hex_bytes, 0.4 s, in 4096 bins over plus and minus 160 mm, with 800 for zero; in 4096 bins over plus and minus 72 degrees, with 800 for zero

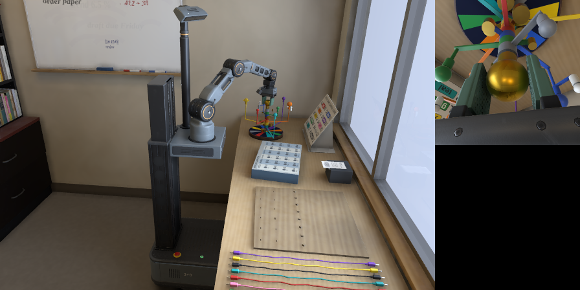R 338 670 2223, 0 100 0, -82 0 57, 43. Base. Camera 896, 0 40 92, 100 -1 0

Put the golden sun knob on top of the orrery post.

8007F98038017FD41D6DE800800800
